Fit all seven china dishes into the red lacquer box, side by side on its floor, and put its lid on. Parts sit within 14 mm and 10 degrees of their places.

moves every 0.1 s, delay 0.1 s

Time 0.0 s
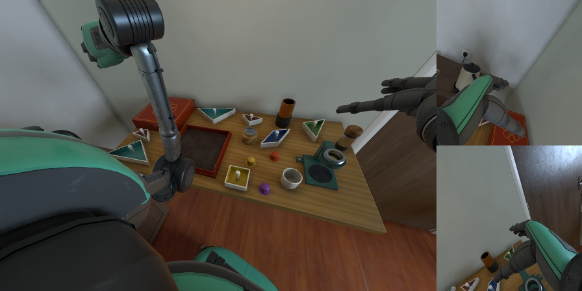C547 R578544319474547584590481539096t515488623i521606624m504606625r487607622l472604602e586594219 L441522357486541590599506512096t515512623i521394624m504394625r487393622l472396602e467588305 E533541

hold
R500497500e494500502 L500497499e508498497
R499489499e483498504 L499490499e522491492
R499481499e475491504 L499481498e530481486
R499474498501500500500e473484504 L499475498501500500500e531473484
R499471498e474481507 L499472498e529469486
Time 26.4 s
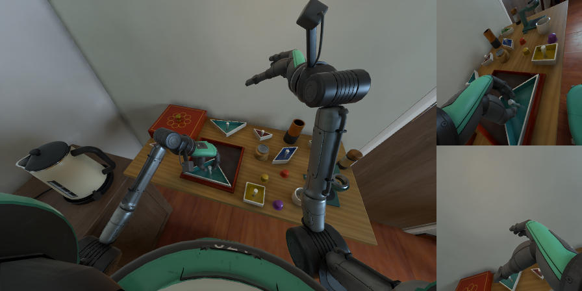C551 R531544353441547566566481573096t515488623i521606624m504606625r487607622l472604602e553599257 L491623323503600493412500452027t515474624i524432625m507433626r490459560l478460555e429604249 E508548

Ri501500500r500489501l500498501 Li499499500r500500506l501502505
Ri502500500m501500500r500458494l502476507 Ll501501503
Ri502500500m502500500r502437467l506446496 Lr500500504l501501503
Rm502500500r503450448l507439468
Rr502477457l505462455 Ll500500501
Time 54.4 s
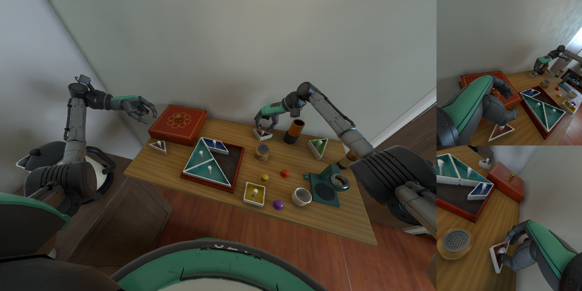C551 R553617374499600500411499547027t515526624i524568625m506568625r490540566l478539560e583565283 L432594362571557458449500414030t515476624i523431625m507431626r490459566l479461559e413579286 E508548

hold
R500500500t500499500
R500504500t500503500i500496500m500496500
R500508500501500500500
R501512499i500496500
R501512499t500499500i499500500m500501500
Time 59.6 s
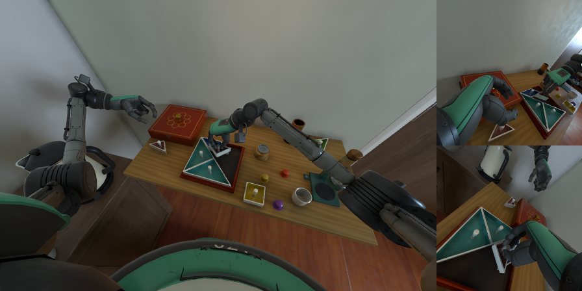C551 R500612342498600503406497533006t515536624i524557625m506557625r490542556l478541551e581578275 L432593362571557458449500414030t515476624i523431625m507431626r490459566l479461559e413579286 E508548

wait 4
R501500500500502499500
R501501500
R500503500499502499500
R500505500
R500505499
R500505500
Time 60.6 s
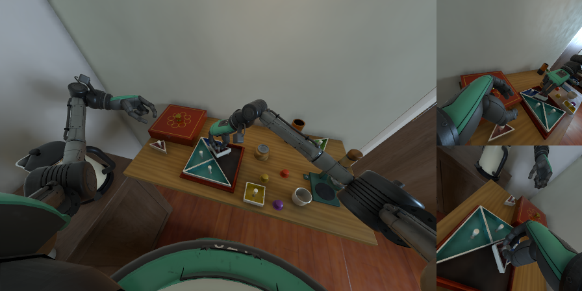C551 R500614343499600502406499535006t515536624i524557625m506557625r490542556l478541551e581578275 L432593362571557458449500414030t515476624i523431625m507431626r490459566l479461559e413579286 E508548

R499504501
R497503502
R497503502
R498503502
R499504501
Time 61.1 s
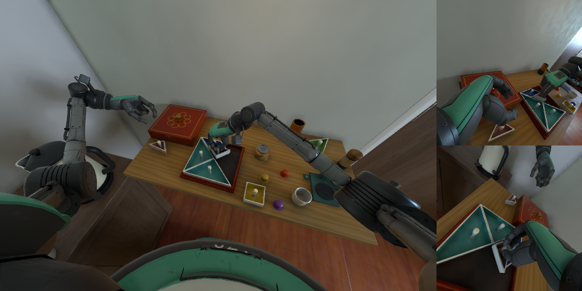C551 R499616343499600502406499535006t515536624i524557625m506557625r490542556l478541551e580579276 L431593362571557458449500414030t515476624i523431625m507431626r490459566l479461559e413579286 E508548

R499504500
R499505500
R499505501
R498504501
R498504501
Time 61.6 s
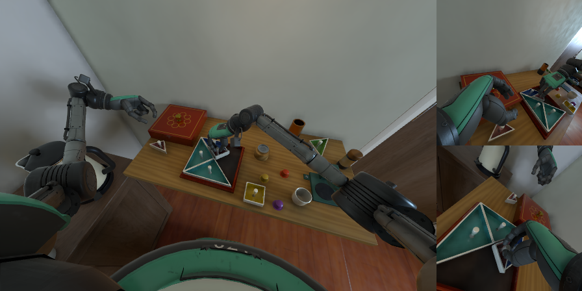C551 R499619344499600502406499535006t515536624i524557625m506557625r490542556l478541551e578579275 L432593362571557458449500414030t515476624i523431625m507431626r490459566l479461559e413579286 E508548

R498504501
R499505501
R499505500
hold
R500501500
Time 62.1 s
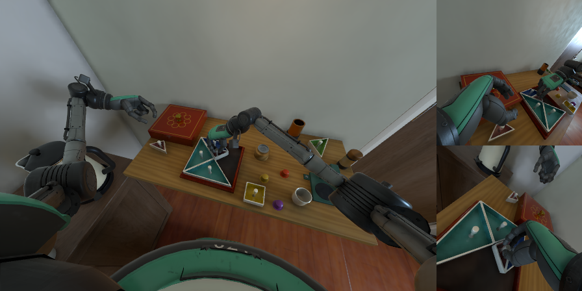C551 R498621344499600502406499535006t515536624i524557625m506557625r490542556l478541551e578580275 L432593362571557458449500414030t515476624i523431625m507431626r490459566l479461559e413579286 E508548

R501501500
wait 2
Rt501505499i499497499m500497499
R500500499t501500500i500500501m500499500
Rt500499500i500501500m500501500
Rt500499500i500502500m500502500
Rt500498500i500503500m500503500
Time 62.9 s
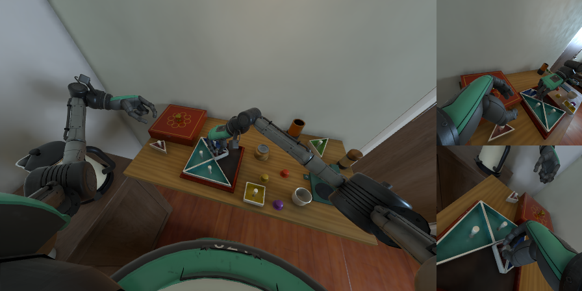C551 R498621344499600502406499535009t515534624i524558625m506558625r490542556l478541551e578580275 L432593362571557458449500414030t515476624i523431625m507431626r490459566l479461559e413579286 E508548

Rt500497500i500503500m500503500
Rt500492500i500508500m500509500r500500503l500500502
Ri500508500r500499504l500499503
Rr500498507l501498506
R500498500
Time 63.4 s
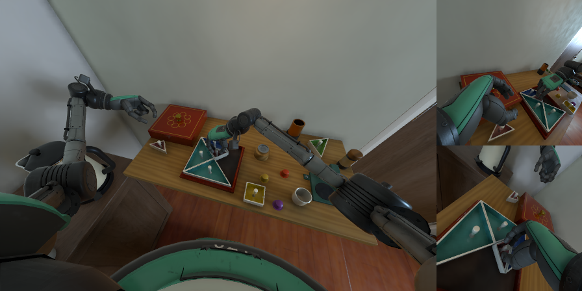C551 R498621344499600502406499535025t515527624i524567625m506567625r490541559l478541553e578580275 L432593362571557458449500414030t515476624i523431625m507431626r490459566l479461559e413579286 E508548

R500495500t500499500r500500504l500500503e503495502
R501489500t500499500r500500502l500500502
R503483497r500500502l500500502
R506479492r500500502
R513481484
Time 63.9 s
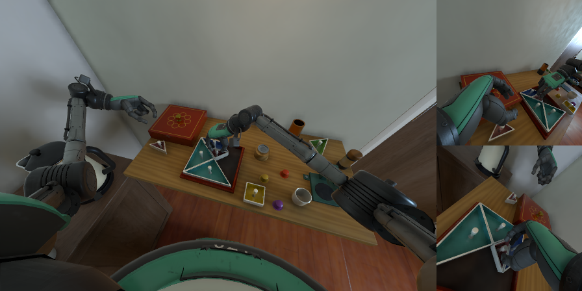C551 R499615343499600502406499535028t515526624i524568625m506568625r490540565l478539559e581578276 L432594362571557458449500414030t515476624i523431625m507431626r490459566l479461559e413579286 E508548

R520486475500499500500
R526493466
R530497461499498500500
R532500459
R533502459499498500500
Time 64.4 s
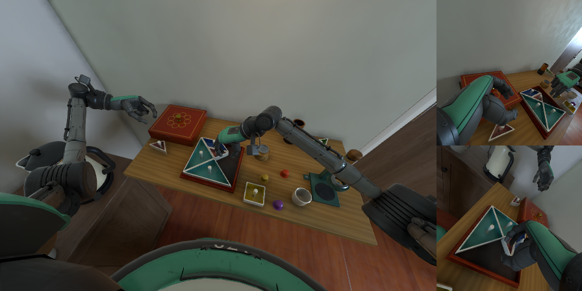C551 R513611326499600502406499534028t515526624i524568625m506568625r490541566l478540559e597578263 L432594362571557458449500414030t515476624i523431625m507431626r490459566l479461559e413579286 E508548

R533502459
R532503458498498500500
R530505461
R527507466
R521508474499499500500
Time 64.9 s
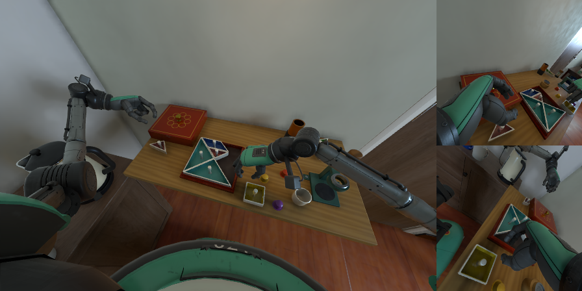C551 R528613307499600501405499531028t515526624i524568625m506568625r490541566l478540559e614572243 L432594362571557458449500414030t515476624i523431625m507431626r490459566l479461559e413579286 E508548

R513509483
R507507491
R503505497
R501502499
hold
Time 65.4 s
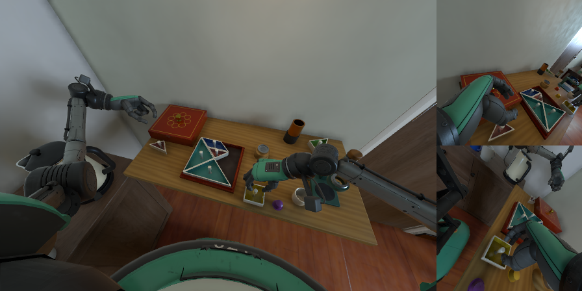C551 R533617300499600501405499531028t515526624i524568625m506568625r490540566l478540559e618569238 L432594362571557458449500414030t515476624i523431625m507431626r490459566l479461559e413579286 E508548

R500500500
hold
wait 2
R500504500t500503500i500496500m500497500
R500508500t500505500i500495500m500496500
R500512500501499500500t500501500i500499500m501500500
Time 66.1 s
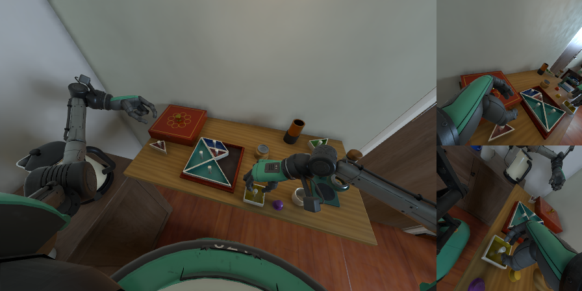C551 R533619300499600501405499531023t515528624i524565626m506566625r490540566l478540559e617569237 L432594362571557458449500414030t515476624i523431625m507431626r490459566l479461559e413579286 E508548

R500513500t500505499i499498499m500498499r500500499
R500511500500500500500t500501500i500499500m500498500r500499500
R500506500t500503500i500497500m500498500
R500502500t501505499i500496500m500498500r500500498l501500499
Rt500499500i500499500m500499500r500501500l501500501
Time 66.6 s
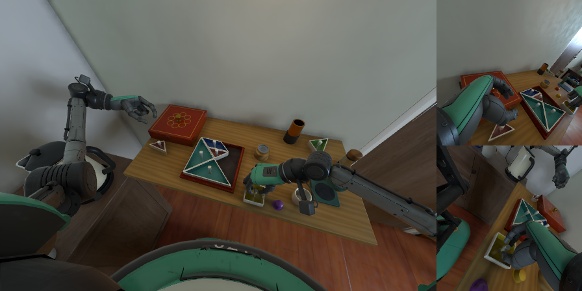C551 R533623301499600501405499530016t515532624i524562625m506564625r490540565l478540559e617571237 L432594362571557458449500414030t515476624i523431625m507431626r490459566l479461559e413579286 E508548

Rt500500501i500498500m500498500
Rt499501501i500496500m500496501
Rt500504500r500500501
Rt500506500i500495500m500495500
Rt500505500i500495500m500494500
